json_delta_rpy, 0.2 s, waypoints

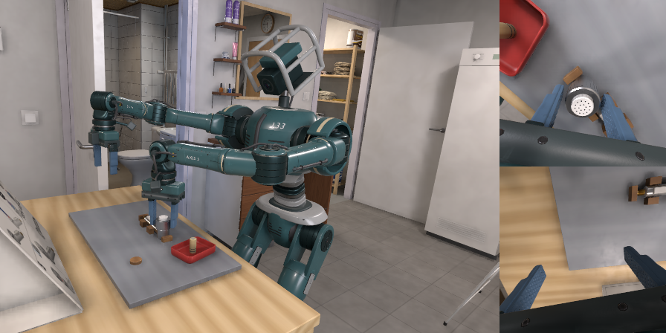R 530 -310 174, 0 1 -100, 0 100 1, 110. L 481 -35 65, -1 0 -100, 53 -85 0, 52. Base. Camera 963 755 467, -70 -67 -24, -70 71 7

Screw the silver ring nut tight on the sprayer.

{"right": {"position": {"x": 0.0, "y": 0.4, "z": 0.1}}, "left": {"rotation": {"roll": 0.0, "pitch": 0.0, "yaw": 29.0}}, "base": {"forward": 0.0, "left": -0.1, "turn_left": 0.0}}
